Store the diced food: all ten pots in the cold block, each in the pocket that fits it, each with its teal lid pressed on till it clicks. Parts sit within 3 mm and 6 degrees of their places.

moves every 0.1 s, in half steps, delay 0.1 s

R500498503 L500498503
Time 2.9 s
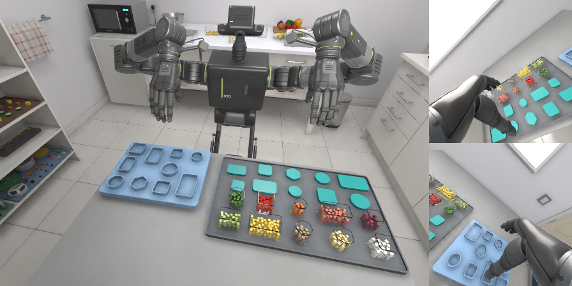C540 R468589403500600500485500401096t515488623i521606624m504606625r487607622l472604602e414574470 L571582389500600500515500599096t515512623i521394624m504394625r487393622l472396602e636574445

B503497495
B510490483
B520481466
B529472450
B536464438
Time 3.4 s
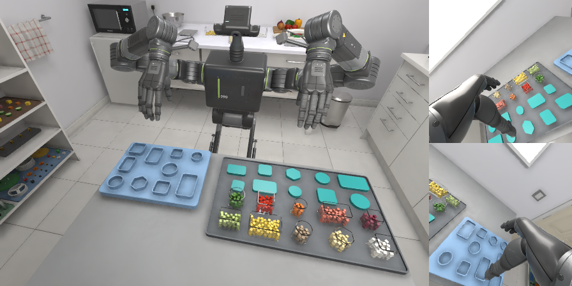C540 R450588403499600500476500403096t515488623i521606624m504606625r487607622l472604602e401574475 L552581381499600500524500597096t515512623i521394624m504394625r487393622l472396602e620574429

B538460433
B539459431
B536462436
B532468445
B524476458
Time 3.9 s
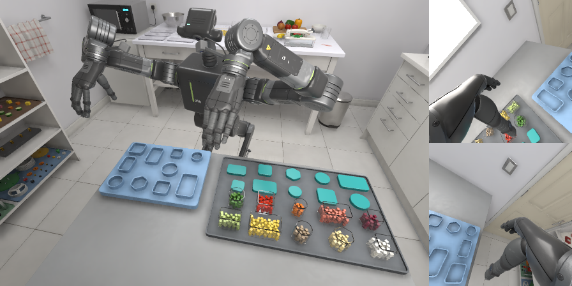C540 R399589410500600500454500411096t515488623i521606624m504606625r487607622l472604602e370574491 L493582364500600500546500589096t515512623i521394624m504394625r487393622l472396602e573574396

B515485473
hold
hold
hold
hold
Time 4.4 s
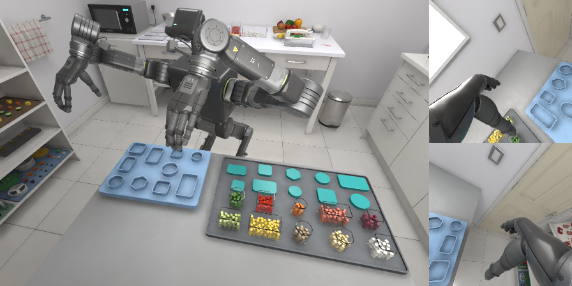C540 R392588414500600500450500413096t515488623i521606624m504606625r487607622l472604602e365574496 L483581364500600500550500586096t515512623i521394624m504394625r487393622l472396602e563574391

hold
hold
hold
hold
hold
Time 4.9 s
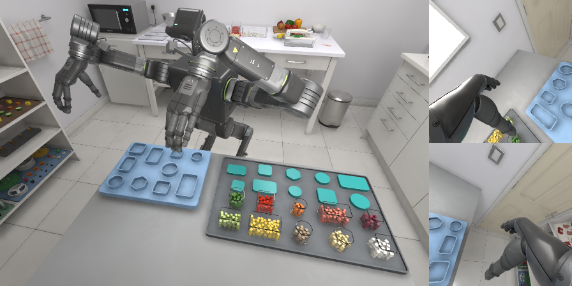C540 R390589413500600500450500414096t515488623i521606624m504606625r487607622l472604602e365574496 L482582363500600500550500586096t515512623i521394624m504394625r487393622l472396602e562574391

hold
hold
R500496503 L500496503
R501482504e500498494 L501482504e489506491
R504464507499500501500e503488492 L504462507499500501500e479504484
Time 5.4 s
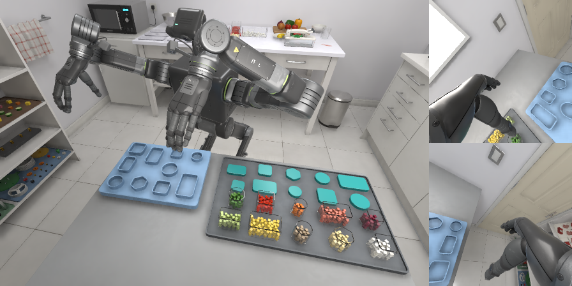C540 R390588413500600500450500414096t515488623i521606624m504606625r487607622l472604602e365574495 L482581363500600500551500586096t515512623i521394624m504394625r487393622l472396602e562574391

R504448507e507472493 L504446507e475492485
R503440506e510462493 L503440506e470482490
R501440501e511460495 L500442503e470476492
R500452500e509462497 L500452500e477476497
R499458499e507464499 L499458499e482476498
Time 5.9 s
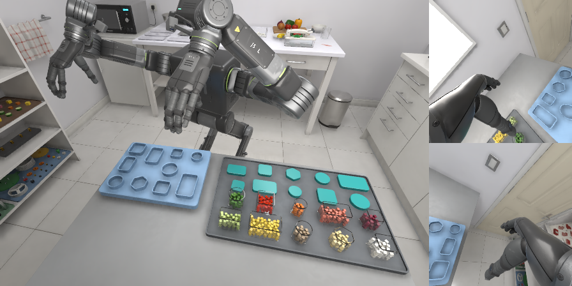C540 R391575414500600499450499414096t515488623i521606624m504606625r487607622l472604602e367565494 L483567364499600500550501586096t515512623i521394624m504394625r487393622l472396602e555570388

R499458499e506464500 L499458499e480478497
R500462500e506464500 L497462500e477480497
R500474500500500500500e503472503 L500474500e479490495
R500492500e500492500 L500490500501500499500e480506491
hold
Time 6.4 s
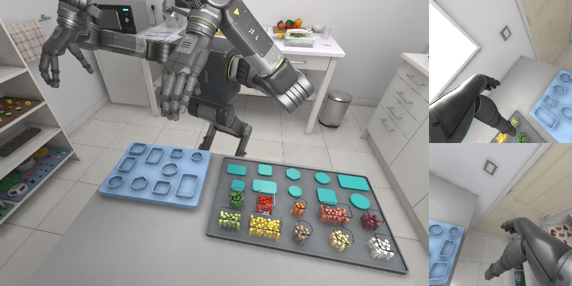C540 R391568413500600500450500414096t515488623i521606624m504606625r487607622l472604602e368558494 L482560363499600500550500586096t515512623i521394624m504394625r487393622l472396602e551567387

L499500501
R500494503 L500496503
hold
hold
R498498507
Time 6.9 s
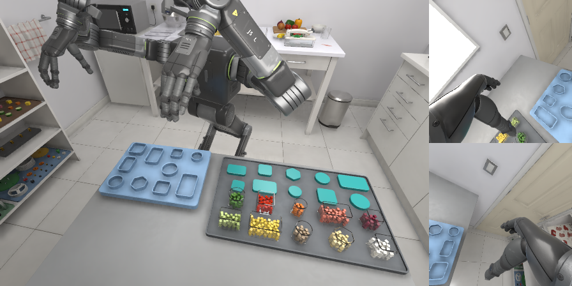C540 R391568413500600500450500414096t515488623i521606624m504606625r487607622l472604602e368559494 L482561363500600501550500586096t515512623i521394624m504394625r487393622l472396602e550567387

R491498514500504500500
R475498532501508499500
R458496557500516500500
R445496581500520500500
R439496595500524500500e479502590
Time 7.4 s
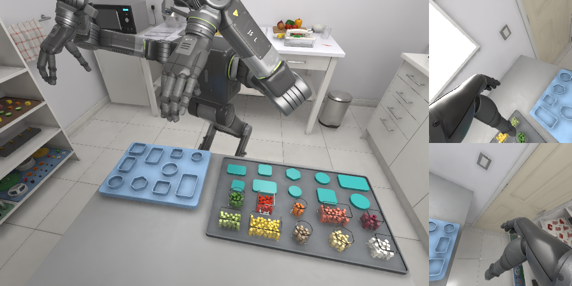C540 R383568423500600500442500419096t515488623i521606624m504606625r487607622l472604602e365560503 L482561363500600501550500586096t515512623i521394624m504394625r487393622l472396602e550567387

R439496604500524500500e483500600
R441498606500526500500
R451498600500524500500
R459498593501522499500
R473498570503516500500
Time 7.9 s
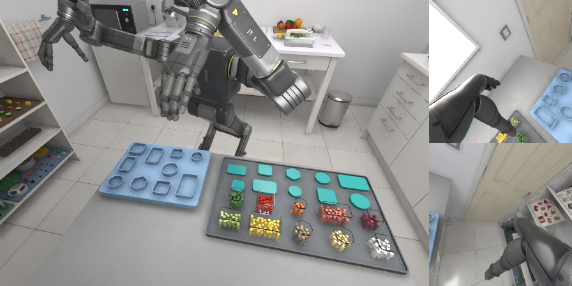C540 R369568448500600499426500433096t515488623i521606624m504606625r487607622l472604602e361563525 L482560363500600501550500586096t515512623i521394624m504394625r487393622l472396602e550567387

R486498544501510501500
R495496518
R498496507500502500500
hold
hold
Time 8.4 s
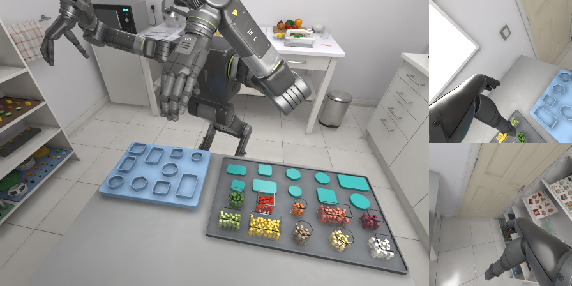C540 R367568453500600500423500436096t515488623i521606624m504606625r487607622l472604602e361564529 L482560363500600501550500586096t515512623i521394624m504394625r487393622l472396602e550567387

hold
hold
hold
R504496501
hold
R504496501
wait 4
Li501500500r500513502l500503502
Li502500500m501500500r500546492l502524507
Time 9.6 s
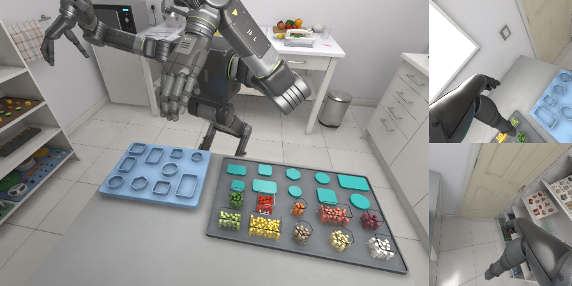C540 R367568453500600500423500436096t515488623i521606624m504606625r487607622l472604602e361564529 L482560363500600501550500586096t515512623i521394624m504394625r487393622l472396602e550567387

Li502500500m502500500r502561468l506556494
Lr503550450l507561465
Lr502521454l505538454
Lr501504475l502510464
Ll500499488
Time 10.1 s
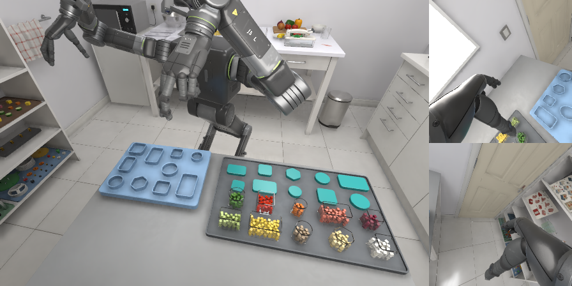C540 R367568453500600500423500436096t515488623i521606624m504606625r487607622l472604602e361564529 L482560363500600501550500586096t515512623i523394624m506394625r490460571l479463569e550567387

Lt500499500i501503501m500501500r500500497l500499495
L507498502t500494501i501510501m500507500r500500499
L516498502497502500500t500489501i500513501m500512500e521496505
L542498501497504500500t500492501i500505500m500512500e551490512
L574498501500506500500t500494500i500503500m500505500e584486524
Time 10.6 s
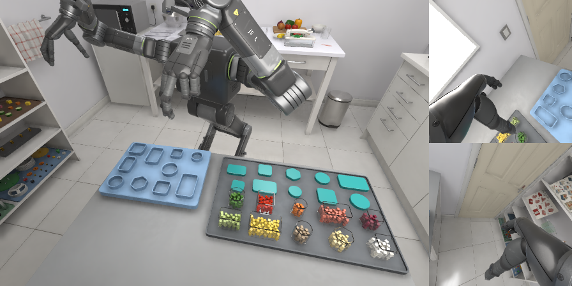C540 R367568453500600500423500436096t515488623i521606624m504606625r487607622l472604602e361564529 L484561363500600499551500586085t515504624i524406626m506403625r490460566l478461560e554567388

L606500501500508500500t500498500e611490537
L624506500501510501500t500491501i500506500m500503500r500500499l501500498e615514542
L634524498501510501500t500498500i500501500m500502500r500499500l501500500e615536547
L637546498500512500500t500493500i500502500m500504500r500500499l500500499e618550559
L637568498500512500500t500502500i500498500m501500500r500500501l500500501
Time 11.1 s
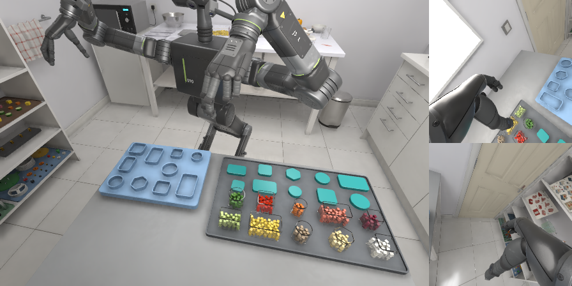C540 R367567454500600500423500436096t515488623i521606624m504606625r487607622l472604602e361564529 L511564363500600500557500582073t515497625i524409626m506408625r490460566l479461559e582572399

L636580500500512500500
L633586500500510500500
L633586500500510500500m500499500
L633584500500510500500
R499498501 L633586500501512499500
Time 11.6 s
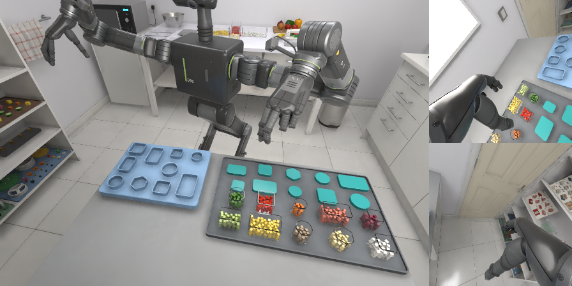C540 R367567454500600500423500436096t515488623i521606624m504606625r487607622l472604602e361564529 L545584363500600499565501576076t515498625i524408626m507408625r490460566l479461560e609581428

L633586500501512499500e548508607
L632588498500510500500
L630586497500510500500
L633588497500510500500
L630586497500512500500
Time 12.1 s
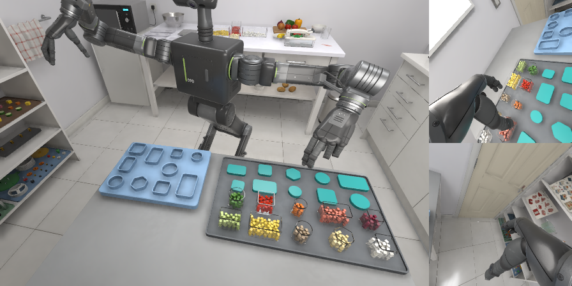C540 R368567454500600500423500436096t515488623i521606624m504606625r487607622l472604602e361564529 L578607363499600500572500569076t515498625i524408626m507408625r490460566l479461560e617582449

L630586497499512499500
L633588497499512499500
L633588497499510499500
L619582497500510497500
L605576499500510497500
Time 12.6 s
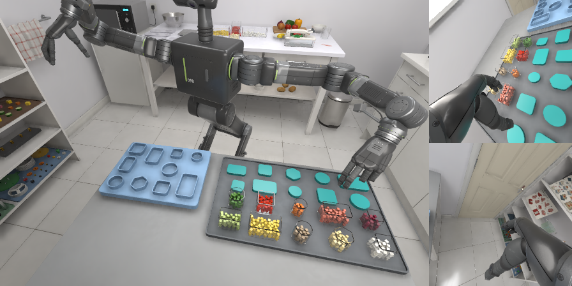C540 R368567454500600500423500436096t515488623i521606624m504606625r487607622l472604602e361564529 L612629362499600500578501563076t515498625i524408626m507408625r490460566l479461560e617584449

L574554499
L544532499500504497500
L517512497
L504502499
hold
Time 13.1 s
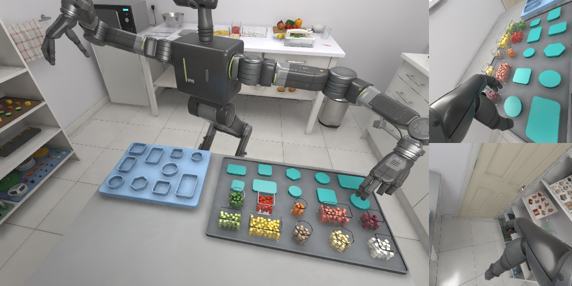C540 R368567454500600500423500436096t515488623i521606624m504606625r487607622l472604602e361564529 L626639362500600500581500559076t515498625i524408626m507408625r490460566l479461560e615585443

hold
L497498500500500500500
hold
L497502500
L497518497
L496538496
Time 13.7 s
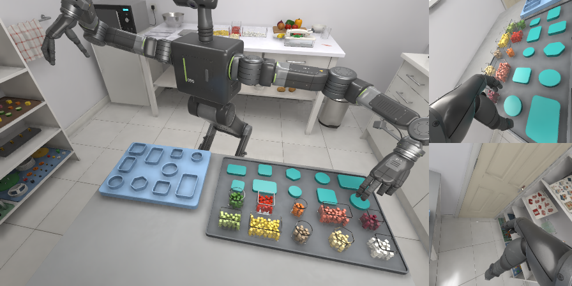C540 R368567454500600500423500436096t515488623i521606624m504606625r487607622l472604602e361564529 L626641362500600500581500559076t515498625i524408626m507408625r490460566l479461560e615586442

L496554496
L496558499
L497548500
L499532501
L499516501
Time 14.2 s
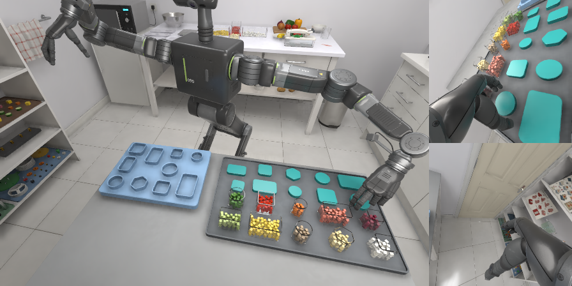C540 R368567454500600500423500436096t515488623i521606624m504606625r487607622l472604602e361564529 L626653362500600500581500559076t515498625i524408626m507408625r490460566l479461560e614587440

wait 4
L496496499
hold
L496496499
hold
L497496500
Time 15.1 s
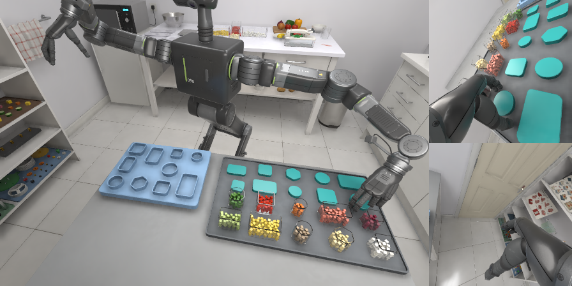C540 R368567454500600500423500436096t515488623i521606624m504606625r487607622l472604602e361564529 L625654362500600500581500559076t515498625i524408626m507408625r490460566l479461560e614588440

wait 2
L497500500
L497504500
L497506500
L497506500
L497498500t500502500i500499500
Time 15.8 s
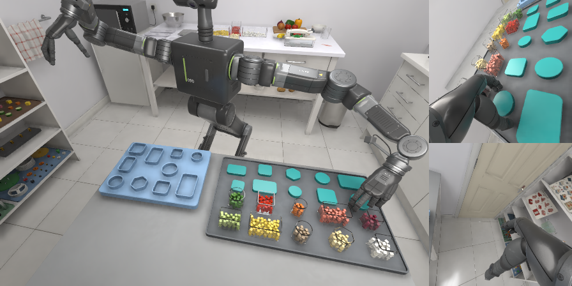C540 R368567454500600500423500436096t515488623i521606624m504606625r487607622l472604602e361564529 L625654362500600499581501559076t515499625i524408626m507408625r490460566l479461560e614588440

Lt500497500i500502500m500502500r500500499l500500499
Lt500492500i500504500m500504500r500500497l501500497
Lt500491500m500505500
Lt500492500i500504500r500500497
Lt500494500r500500497l501500497
